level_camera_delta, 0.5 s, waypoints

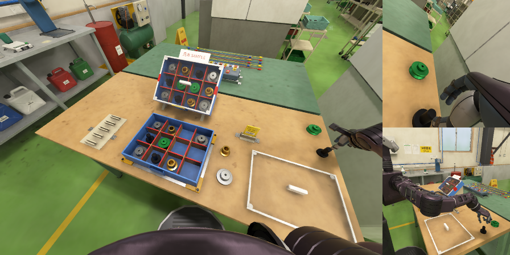R 580 444 260, 8 99 6, 82 -10 57, 28, tips 13 19 105, 20 60 105, 5 60 105, -8 34 55, -18 33 50. Base. Head 0 52. Camera 528, 0 79 62, 100 0 0

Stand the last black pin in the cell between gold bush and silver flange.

R507513499500501499499t500500500i500500501m500501500r500500500l500500499 B500500500 E500499
